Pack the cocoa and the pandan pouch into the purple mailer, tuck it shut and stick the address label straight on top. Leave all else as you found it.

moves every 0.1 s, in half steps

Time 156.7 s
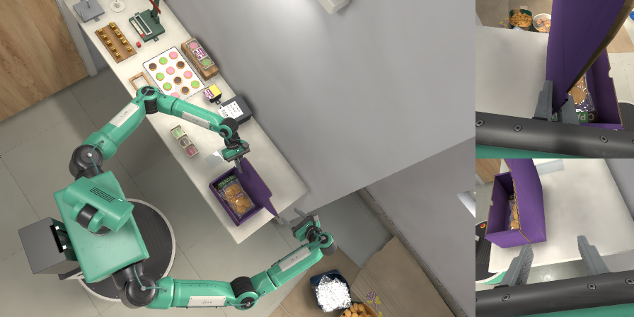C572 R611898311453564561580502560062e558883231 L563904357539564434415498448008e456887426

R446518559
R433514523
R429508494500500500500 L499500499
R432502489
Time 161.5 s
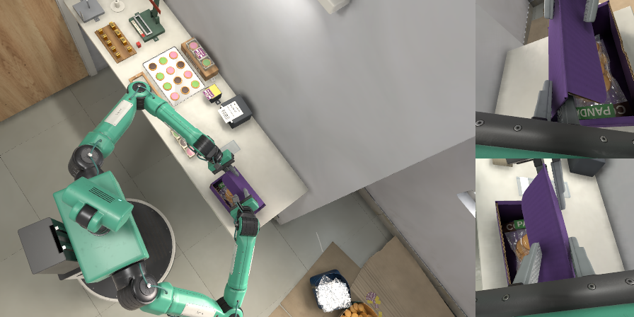C572 R559898331499568573573451547030e546905210 L556908352570558458429557459008e446889431

hold
hold
hold
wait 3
L496500499500502500512
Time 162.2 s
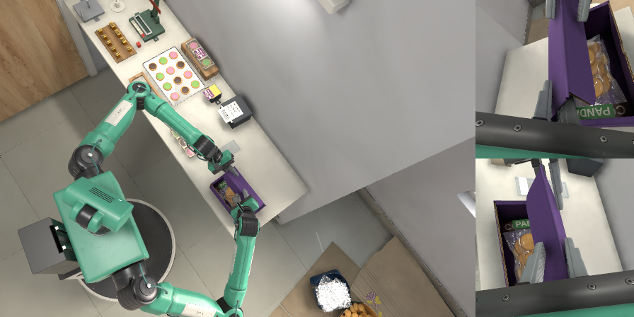C572 R559898331499568574573450547027e546905210 L556908352570558458429557459008e446889431

hold
hold
L500496500
hold
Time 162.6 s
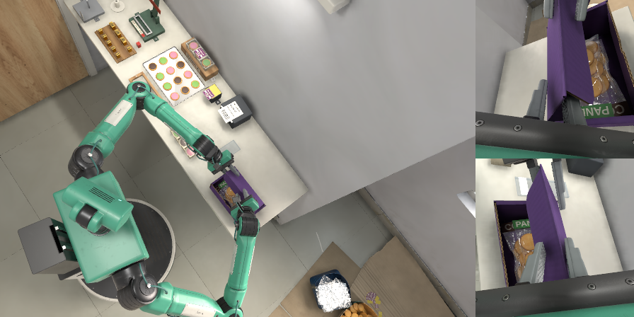C572 R559898331499568574573450547027e546905210 L556908352570558458429557459020e445889432

L485486508
L467472518
L452460526
L447456528
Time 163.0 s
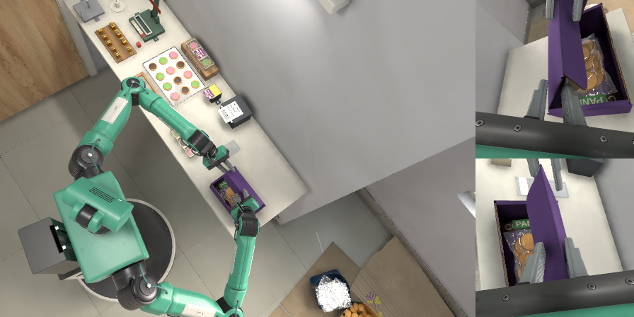C572 R559898331499568574573450547027e546905210 L549902356570557458429557459020e440886435

L449448529501500501500
L449440529
R500506497500490500500 L452430532
R501512496500480500500 L455426540503498500520
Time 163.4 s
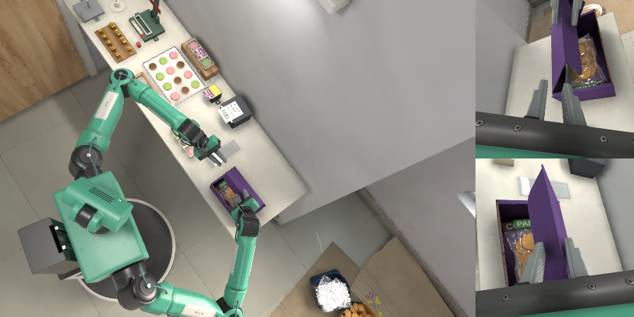C572 R559898330497568574572450548027e546905210 L540891362570558458429557460020e430878440

R497518492500482500500 L466452561508492497500
R490524488 L479494584515488495500e438476514
R482528484 L488526598520484494500e437486510
R482530484 L494540601521484495500
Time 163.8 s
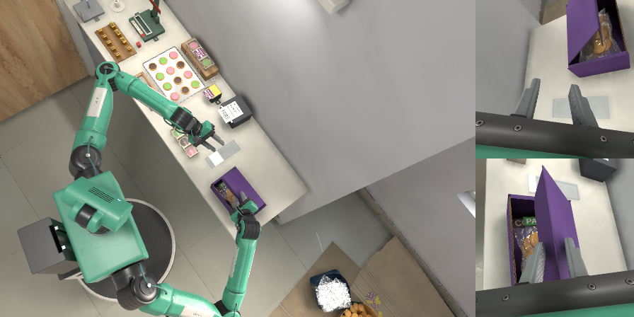C572 R557903328492567574568450554028e544907207 L535888381576559472435564460040e417873443

R484530485 L497546601521484495500
R485530486 L498544599522482493500
R488530489 L497546601522482493500
R490526491497500500510 L496544599521482492500
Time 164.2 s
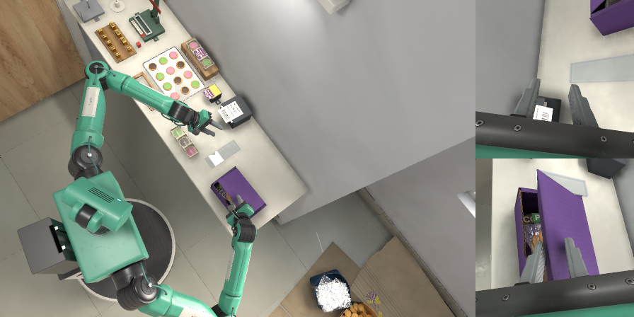C572 R554908326492567574568450554028e541909202 L534897400580559489441572463040e406873444

R490518491493500505500 L497542598521482492500
R490510491491500510518 L497544598521482495500
R488506489489500515500 L496538586518484495500
R487502488488500516512 L496530572515488495500e486502498
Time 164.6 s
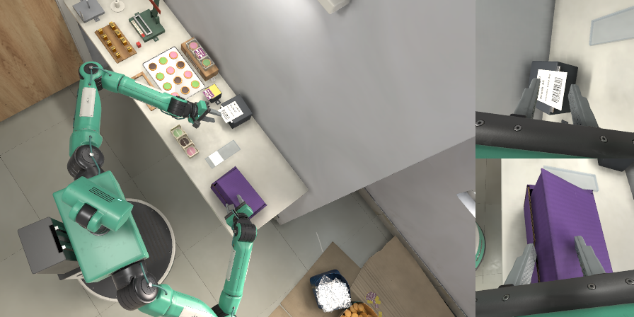C572 R552911324486571569571459557063e541909202 L534907423583555508450580468040e399875443

R485500486486500515500e506498517 L497516541511492497500
R487500488486500515500e506498517 L496504516
R490508491
R491516492496500504500 L500496497
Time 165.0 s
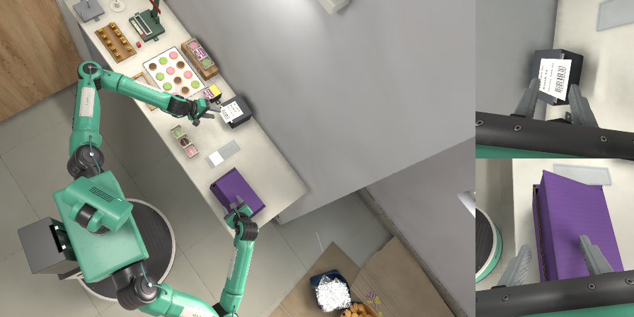C572 R550912322481575564574469559066e542909204 L533909427583554512451582470040e398875443

R491522492
R493526493
R494528495
R496524496
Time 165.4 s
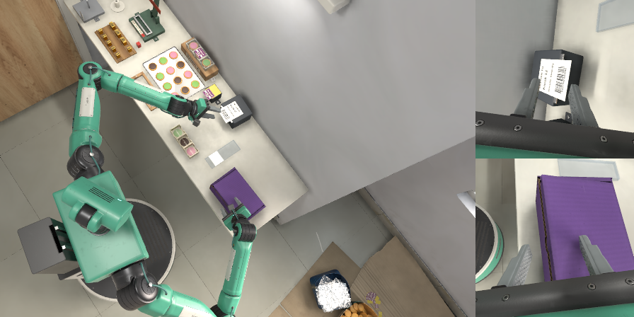C572 R549917321480575563574469559066e540910202 L533909426583554513451582469040e398875443

R497516497
L499498499
hold
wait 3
R500502497
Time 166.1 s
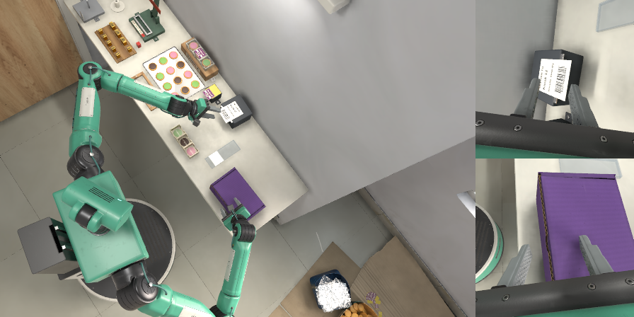C572 R549919321480575563574469559066e539911202 L533909427583554513451582469040e398875443

R498506496500498500500
R500510494
R498510496
R500510497
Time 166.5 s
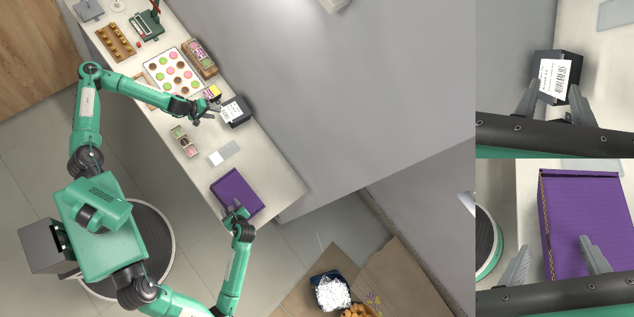C572 R549921321480575563574469560066e539912201 L533909427583554513451582469040e398875443

R500510497
R500512497
R500498497500500500500
R500498497499500501500
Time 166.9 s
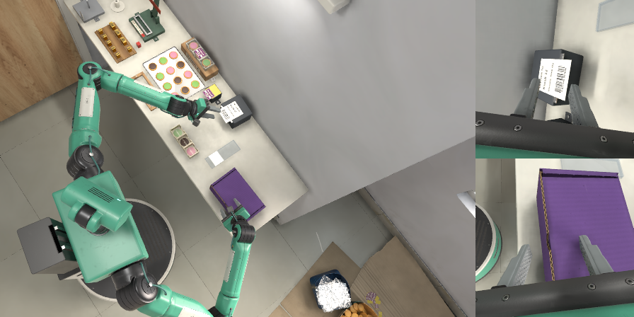C572 R549921321480574564573468560066e538912200 L533909427583554513451582469040e398875443

hold
R499500499
hold
hold
R499482499497500500500
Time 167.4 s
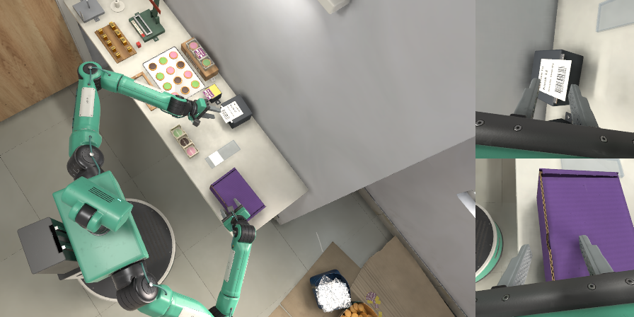C572 R549921320480575564574469560066e538912201 L533909427583554513451582469040e398875443

R499464499
R499454499
R499458499
R499472499
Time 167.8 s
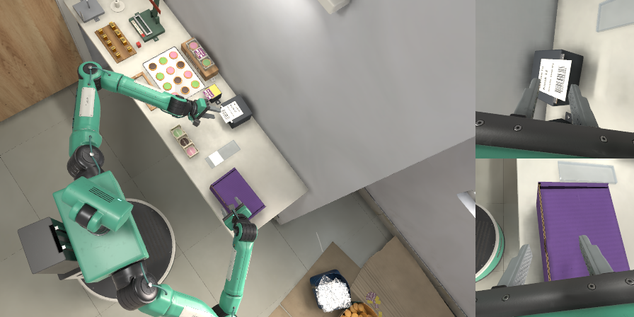C572 R549912321480575563574469560066e541909203 L533909427583554513451582469040e398875443

hold
hold
R500498497
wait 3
R498500496
hold
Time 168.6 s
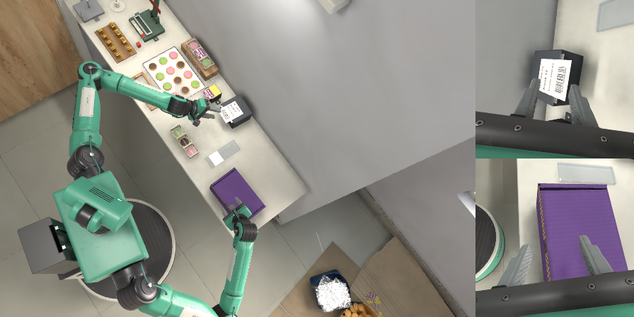C572 R549912320480575563574469560066e542908203 L533909427583554513451582469040e398875443

hold
hold
R521488492502504507460 L504518501
R543480485501506514460 L510538507500498500500
